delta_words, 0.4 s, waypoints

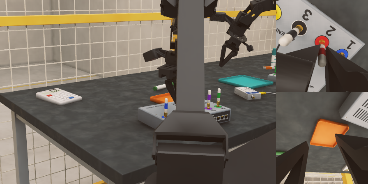R 282 216 1200, -42 89 18, -31 5 -95, 36. L 116 290 988, 0 100 0, -61 0 -79, 8. Camera 376, 0 26 97, 100 -2 0

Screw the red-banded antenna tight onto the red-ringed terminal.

R right 0 tipaway 0 close 1 L right 0 cw 51 close 8
